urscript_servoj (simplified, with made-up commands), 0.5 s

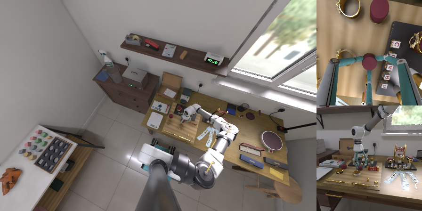R joints 71 30 -110 78 -103 59 -105, 493 -109 36, 0 0 -100, 94 -34 0, 43, tips 0 -27 199, 25 14 199, -24 14 199. Torso joints 505. Base. Camera 34 16 1258, 39 17 -91, 38 -92 0
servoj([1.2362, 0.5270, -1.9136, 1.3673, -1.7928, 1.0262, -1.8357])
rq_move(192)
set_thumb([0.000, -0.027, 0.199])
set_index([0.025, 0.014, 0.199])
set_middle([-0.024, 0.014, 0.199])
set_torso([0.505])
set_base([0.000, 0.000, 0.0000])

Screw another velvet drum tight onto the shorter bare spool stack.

servoj([1.2847, 0.5581, -1.9010, 1.4101, -1.7642, 1.0676, -1.8738])
rq_move(213)
set_thumb([0.000, -0.014, 0.195])
set_index([0.005, 0.003, 0.194])
set_middle([-0.005, 0.003, 0.193])
